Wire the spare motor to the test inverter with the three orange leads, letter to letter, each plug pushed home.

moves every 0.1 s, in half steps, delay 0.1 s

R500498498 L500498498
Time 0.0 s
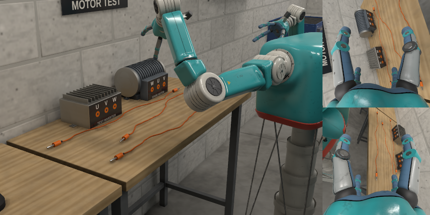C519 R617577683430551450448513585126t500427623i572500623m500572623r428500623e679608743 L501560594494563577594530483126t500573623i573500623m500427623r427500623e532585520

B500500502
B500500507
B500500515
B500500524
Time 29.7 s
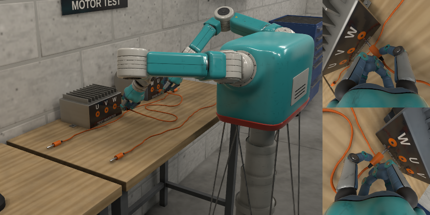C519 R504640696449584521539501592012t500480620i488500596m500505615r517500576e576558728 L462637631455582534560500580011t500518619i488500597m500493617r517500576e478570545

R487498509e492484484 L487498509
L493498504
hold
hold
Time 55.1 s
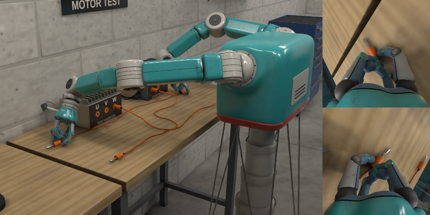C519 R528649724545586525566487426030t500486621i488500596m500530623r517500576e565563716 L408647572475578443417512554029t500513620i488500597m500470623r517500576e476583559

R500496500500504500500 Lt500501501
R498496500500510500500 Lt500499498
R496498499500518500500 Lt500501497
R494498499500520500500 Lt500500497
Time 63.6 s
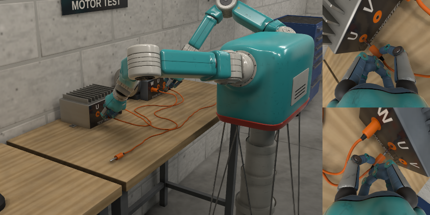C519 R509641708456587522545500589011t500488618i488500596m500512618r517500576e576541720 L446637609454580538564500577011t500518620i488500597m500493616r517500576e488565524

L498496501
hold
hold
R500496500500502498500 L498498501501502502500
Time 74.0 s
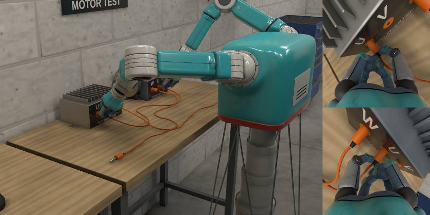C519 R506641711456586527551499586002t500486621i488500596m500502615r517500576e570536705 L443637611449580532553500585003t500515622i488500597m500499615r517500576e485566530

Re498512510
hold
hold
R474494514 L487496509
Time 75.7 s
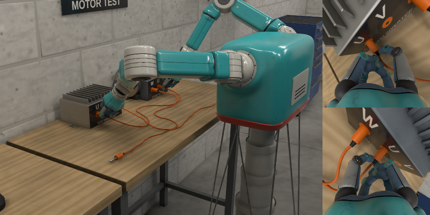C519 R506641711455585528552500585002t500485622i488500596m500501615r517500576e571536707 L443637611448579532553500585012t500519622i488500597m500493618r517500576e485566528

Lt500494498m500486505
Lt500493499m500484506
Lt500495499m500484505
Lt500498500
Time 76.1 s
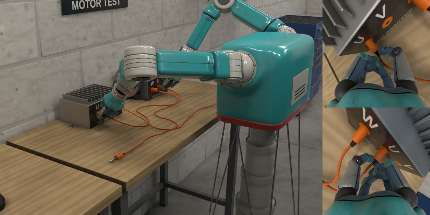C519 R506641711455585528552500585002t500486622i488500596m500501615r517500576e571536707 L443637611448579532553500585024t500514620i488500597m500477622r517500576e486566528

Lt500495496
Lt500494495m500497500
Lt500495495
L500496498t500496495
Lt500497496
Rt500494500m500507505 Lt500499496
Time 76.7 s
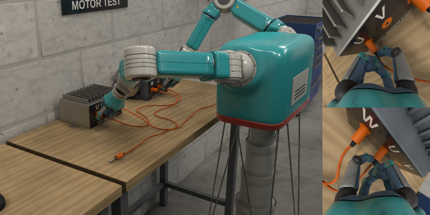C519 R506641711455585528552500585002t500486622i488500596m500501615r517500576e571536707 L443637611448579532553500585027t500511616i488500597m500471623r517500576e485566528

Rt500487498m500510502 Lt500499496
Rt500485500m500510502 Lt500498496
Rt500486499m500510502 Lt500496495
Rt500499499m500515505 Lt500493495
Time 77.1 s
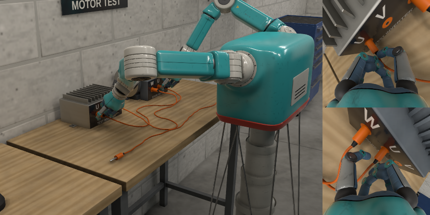C519 R506640710455585528552500586023t500473621i488500596m500509618r517500576e571536707 L443637611448579532553500585027t500511613i488500597m500471623r517500576e485566528

Rt500505498m500514505 Lt500492495
Rt500507499m500510504 Lt500499503
Lt500504507
Lt500506508
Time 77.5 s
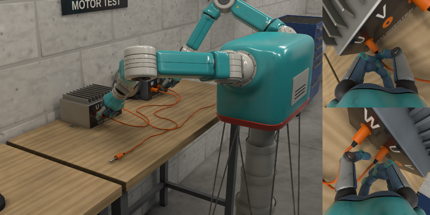C519 R506640710455585528552500586034t500476619i488500596m500523623r517500576e571536707 L443637611448579532553500585022t500506611i488500596m500471623r517500576e485566528

Lt500508509
Rt500500501 Lt500511509
Rt500499501 Lt500512507
Lt500513504
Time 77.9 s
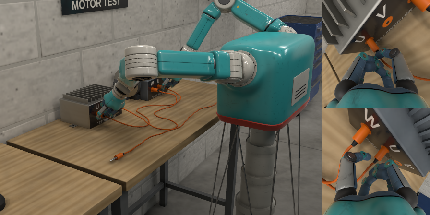C519 R506640710455585528552500585034t500476620i488500596m500523623r517500576e571536707 L444637610448579532553500585023t500507616i488500596m500471623r517500576e486566528

Rt500498501 L499504504500500500500t500513501
Rt500499501 Lt500514501
Lt500510499
R502498500 Lt500496500
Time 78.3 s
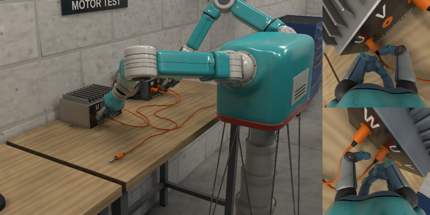C519 R506641710455585528552500585035t500475621i488500596m500523623r517500576e571536707 L443637611448579532553500585036t500520616i488500596m500471623r517500576e486566528

R502496500 Lt500491501
Lt500491502
Lt500495502
Lt500498502
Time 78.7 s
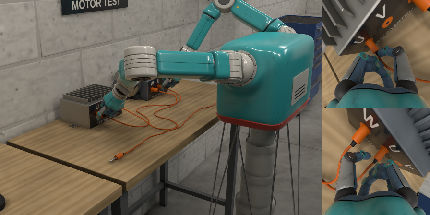C519 R506641711455585528552500585035t500475621i488500596m500523623r517500576e571536707 L443637611448579532553500585028t500512617i488500596m500471623r517500576e485566528

Lt500496501
R500494498 Lt500496499
R499494498 Lt500495498
R499494496 Lt500496497
Lt500497496
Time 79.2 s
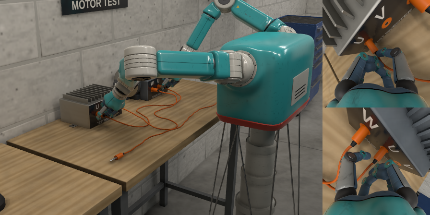C519 R506640710455585528552500585035t500475621i488500596m500523623r517500576e572535706 L444637611448579533553500585026t500510618i488500596m500470623r517500576e485566528

R500496498500502500500 Lt500498496
Lt500500496
R502496499500500500500 Lt500502497
R502496499 Lt500502497
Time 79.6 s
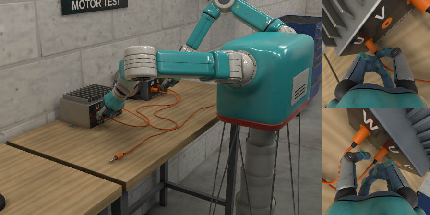C519 R506640710455585528553500585035t500475621i488500596m500523623r517500576e571535706 L443637611448579533553500585026t500510616i488500596m500471623r517500576e485566528

Rt500516500m500491501 Lt500500497
Rm500485495 Lt500497497
Rm500484494 Lt500497501
Rm500483492 Lt500494501
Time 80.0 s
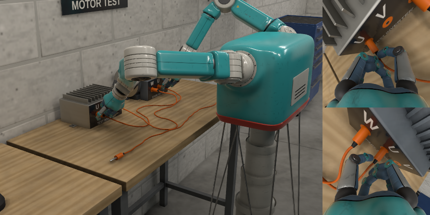C519 R506640710455585528552500585018t500486622i488500596m500517624r517500576e572535706 L443637611448579532553500585027t500511612i488500596m500470623r517500576e485566528

Rt500509495m500486494 Lt500493501
Rt500510493m500487494 Lt500493501
Rm500487493 Lt500495502
Rt500508495m500486491 Lt500498502
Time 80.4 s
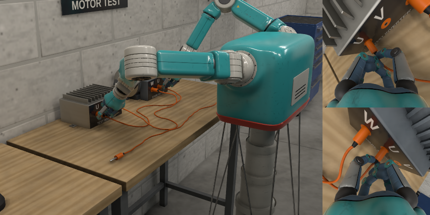C519 R506640710455585528552500585002t500488622i488500596m500504618r517500576e572535706 L444637611448579533553500585022t500506615i488500596m500471623r517500576e485566528

Rt500507495m500487491 Lt500503503
Rt500506496 Lt500507503
Lt500509502
Rt500507495 Lt500510500
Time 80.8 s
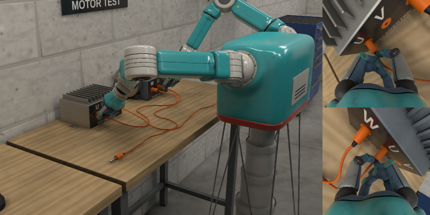C519 R506640710455585528552500585002t500487622i488500596m500502618r517500576e572535706 L444637611448579533553500585025t500509618i488500596m500471623r517500576e486566528

Lt500507498
R496496501 Lt500500499
R488496505 Lt500496502
R482496508 Lt500495502
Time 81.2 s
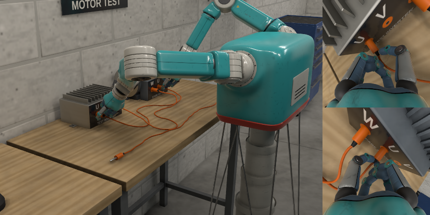C519 R506640710455585528552500585002t500486622i488500596m500502617r517500576e572535706 L443637611448579532553500585034t500518617i488500596m500471623r517500576e485566528

R476496513 Lt500495500
R474496514
hold
hold
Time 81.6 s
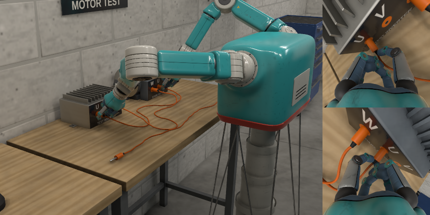C519 R506640711456586527552500585003t500486621i488500596m500502616r517500576e571536706 L444637610448579532553500585028t500512619i488500596m500471623r517500576e485566528

hold
R469496517 Lt500498497
R464496520e495518511 Lt500499496
R464496520e497514512 Lt500498497
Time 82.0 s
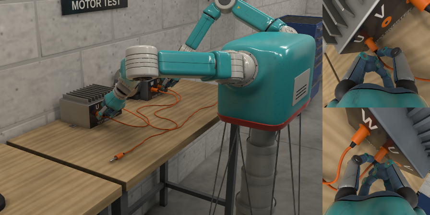C519 R506640711456586527552500586003t500486621i488500596m500502615r517500576e571537707 L444637610447579533553500585026t500510616i488500596m500471623r517500576e485566528

Re496512507 Lt500501502
R493502502500500500500 Lt500502504
Lt500503504
Lt500502503
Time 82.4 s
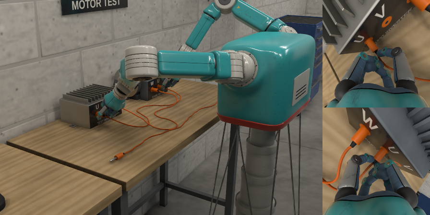C519 R506640711457586526552500586002t500486621i488500596m500502616r517500576e572537708 L444637611448579532553500585027t500511618i488500596m500471623r517500576e485566528

Lt500501501
Lt500499499
R486502507 Lt500496496
R479500511 Lt500496495
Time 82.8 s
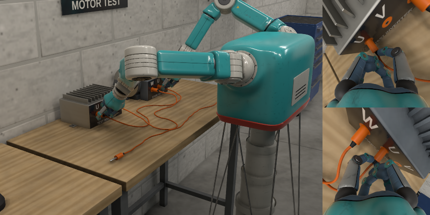C519 R506641711457586526552500586002t500486621i488500596m500501616r517500576e572537708 L444637611448579532553500585029t500513619i488500596m500470623r517500576e485566528

R476498513 Lt500496495
Lt500497495
Lt500498496
Lt500499498
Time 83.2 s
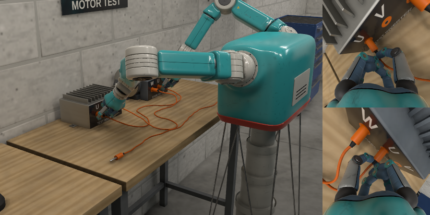C519 R506641711457587526551500586002t500486621i488500596m500501615r517500576e571537708 L444637610448579532553500585024t500508613i488500596m500471623r517500576e485566528

Lt500502503
Lt500502504
Lt500502505
R472498514e498514510 Lt500502503
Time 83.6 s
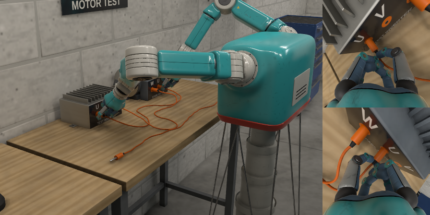C519 R506641711457587526551500586002t500486621i488500596m500501615r517500576e571537708 L444637610448579532553500585025t500509615i488500596m500471623r517500576e485566528

R467498519e498520516
R464498520e497520514 Lt500503501
Lt500502501
R493502502500500500500 Lt500502502
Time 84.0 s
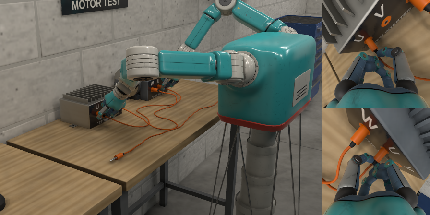C519 R506641711458587525551500586002t500486620i488500596m500502615r517500576e572539711 L444637610447579532553500585027t500511617i488500596m500471623r517500576e486566528

Lt500502503
hold
Lt500499501
hold
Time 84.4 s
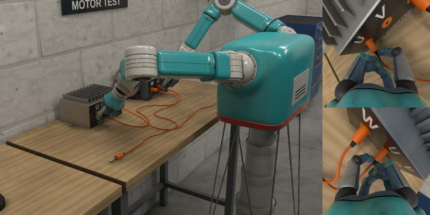C519 R506641711458587525551500586002t500486621i488500596m500501616r517500576e572538711 L444637611448579532553500585029t500513620i488500596m500471623r517500576e485566528

R491502504
R484500508 Lt500497497
R478498513 Lt500497495
R476498513
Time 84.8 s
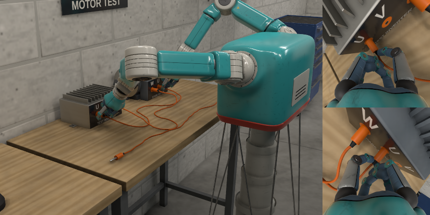C519 R506641711458587525551500586002t500486621i488500596m500501616r517500576e572538711 L444637610448579532553500585028t500512619i488500596m500471623r517500576e485566528

Lt500499496
Lt500499496
L496502501t500498496
Lt500499501
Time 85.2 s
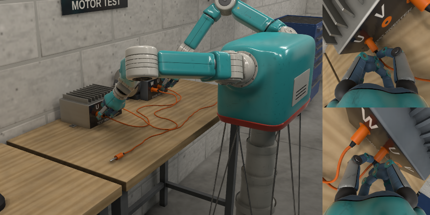C519 R506641711459588525551500586002t500486620i488500596m500501615r517500576e572539711 L444637610448579532553500585026t500510613i488500596m500471623r517500576e486566528

Lt500501503
R479498511 Lt500502504
R484498508 Lt500502504
R491498504 Lt500501502
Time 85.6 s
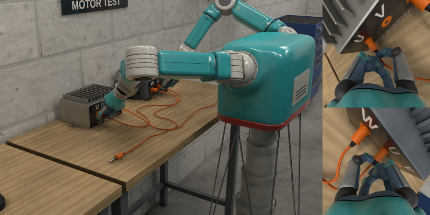C519 R506641711458587525551500586002t500486621i488500596m500501615r517500576e572538711 L444637610448579532553500585025t500509615i488500596m500471623r517500576e486566528

R498498500
R503500497 Lt500503501
R503500497 Lt500505502
R503500497 Lt500507503
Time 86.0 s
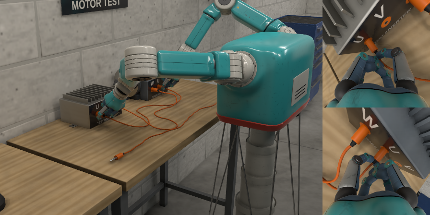C519 R506641711457587525551500586002t500486621i488500596m500501616r517500576e573538711 L444637611448579533553500585024t500508614i488500596m500471623r517500576e486566528

Lt500507504
Lt500504501
Rt500496499m500509506 Lt500499500
Rt500487498m500510502 Lt500497500
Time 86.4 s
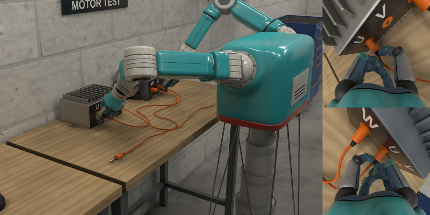C519 R506641711458587525551500586002t500486621i488500596m500501616r517500576e573537711 L443637611448579532553500585030t500514616i488500596m500471623r517500576e486566528

Rt500485500 Lt500497501
Rt500486499m500510501 Lt500496500
Rt500500498m500514504 Lt500494497
Rt500506497m500514505 Lt500493494
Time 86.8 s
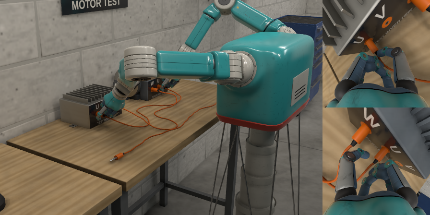C519 R506641710458587525551500586028t500470620i488500596m500512619r517500576e573538711 L444637611448579532553500585027t500511617i488500596m500470623r517500576e486566528

Rt500508498
Rm500505502 Lt500495494
Lt500495494
Lt500496496
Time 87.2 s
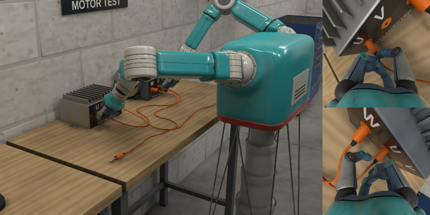C519 R506641710458587525551500586032t500478618i488500596m500524623r517500576e573538711 L444637611448579533553500585025t500509613i488500596m500470623r517500576e485566528

Lt500497498
Lt500495497
Rt500500501 Lt500495495
Rt500499501 Lt500494494
Rt500499501
Rt500499501 Lt500498499
R503496497t500499501 Lt500503505
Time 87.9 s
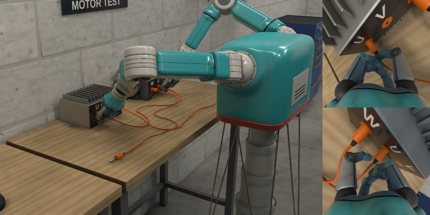C519 R506641710458587525551500586033t500478619i488500596m500524623r517500576e573538711 L443637611448579532553500585021t500505609i488500596m500470623r517500576e486566528

Rt500499501 Lt500505507
Rt500498502 Lt500505507
Lt500508508
Lt500512509
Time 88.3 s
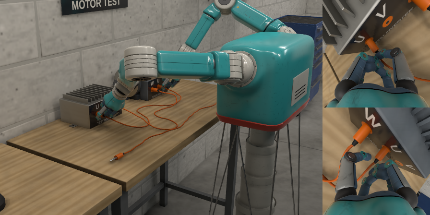C519 R507641710458587525551500586034t500476620i488500596m500524623r517500576e573537711 L443637610448579532553500585022t500506613i488500596m500471623r517500576e486566528

Rt500499501 Lt500516510
R500496498501502502500 Lt500519510
R500494498503502505500 Lt500522510
R498494500503500505500 Lt500523509
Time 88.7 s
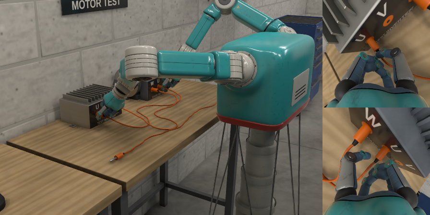C519 R507640710457587526552500586036t500475622i488500596m500524623r517500576e573537711 L444637610448579532552500585024t500508616i488500596m500470623r517500576e486566527

R500496500501500502500 Lt500522507
Lt500520506
Lt500516505
Lt500499501
